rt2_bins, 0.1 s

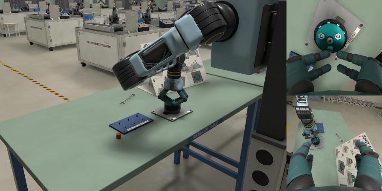R 418 -217 345, 30 76 -57, 95 -22 21, 112, tips 19 -66 131, 19 66 131, -19 66 131, -19 -66 131. L 320 61 57, 1 0 -100, -87 -50 -1, 11, tips 19 12 108, 19 -15 110, -19 -14 109, -19 14 109. Base. Camera -345 885 525, 67 -64 -37, -70 -72 -1

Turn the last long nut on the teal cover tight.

0 128 129 128 128 128 128 0 128 128 128 128 128 128 128 128 128 128 128 128 131 127 128 128 128 128 228 128 128 128 128 128 128 128 128 128 128 128 128 128 128 128
